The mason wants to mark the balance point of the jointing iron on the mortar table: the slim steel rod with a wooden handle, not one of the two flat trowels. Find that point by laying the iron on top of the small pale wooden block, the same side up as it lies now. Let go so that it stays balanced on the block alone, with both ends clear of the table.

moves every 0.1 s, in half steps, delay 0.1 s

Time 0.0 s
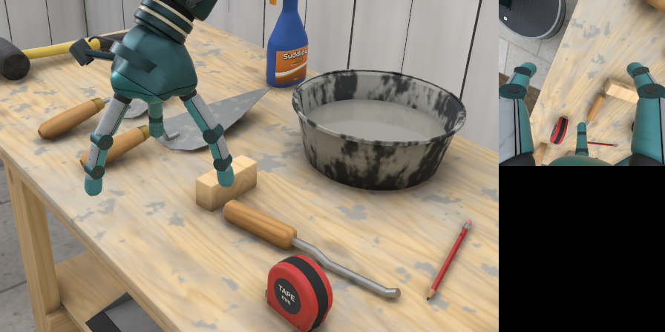C531 R474597413500600500578500563148t500416653i573542653m427542653e434515395

hold
R509496500501490497500t500506500i495497500m505497500
R520490498502474495500t500512500i490494500m510494500
R533486498502458492500t500511500i490494500m510494500
R542486497501448490500t500509500i491495500m509495500
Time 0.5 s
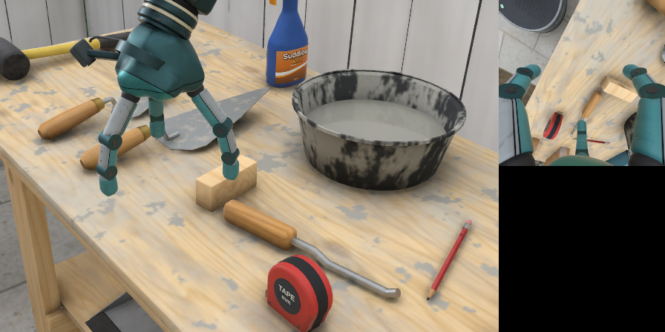C531 R478595412503600502566497575130t500426653i564537653m436537653e433516395

R545486498500442491500t500506500i491495500m509495500
R545486498499438489500t500505500i491495500m509495500
R542486497497438490500t500505500i491495500m509495500
R537490497495438491500t500507500i491495500m509495500
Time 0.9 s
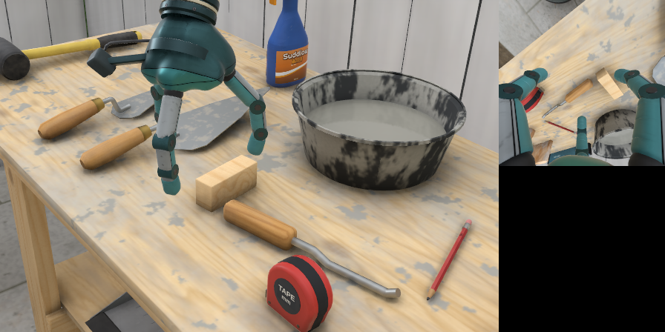C531 R487593412508600504532494595112t500433653i555532653m445532653e433516395

R538492499493438492500t500508500i491495500m509495500
R537496500492438493500t500508500i490494500m510494500
R535500501492438493500t500508500i490494500m510494500
R534502499492438493500t500508500i490494500m510494500
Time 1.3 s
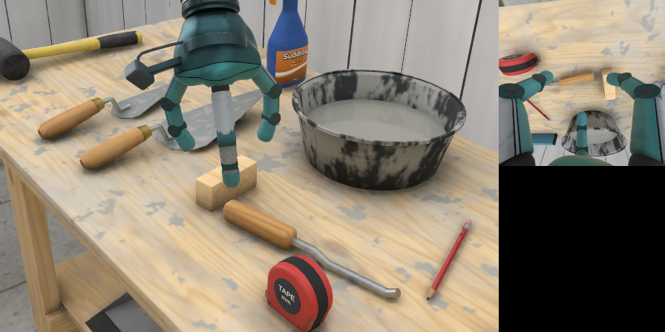C531 R495591412511599503485498599089t500442653i544525653m456525653e431519395

R531502499492440493500t500508500i490494500m510494500
R529504498490440494500t500509500i490494500m510494500
R525508500490438494500t500512500i495497500m505497500
R522510499492438493500t500512500i496498500m504498500
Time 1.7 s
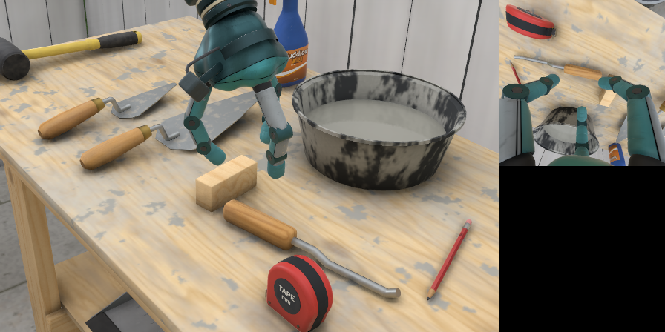C531 R502592411513599502443506582064t500453653i532519653m468519653e428523393

R521512500492440493500t500501499i497498499m503498499
R520514498492440493500t500508498i487492496m513492496
R516516500492442493500t500504500i499500500m501500500
R513516499492446493500t500507499i495497498m505497498
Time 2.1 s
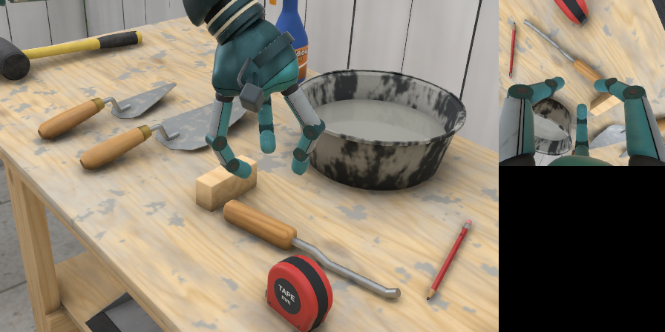C531 R507595411517599502411514543043t500464652i524514651m476514651e423529388

R509516500492454493500t500502501i506504502m494504502
R506514499493464495500
R504508500496476497500
Ri502501500m498501500
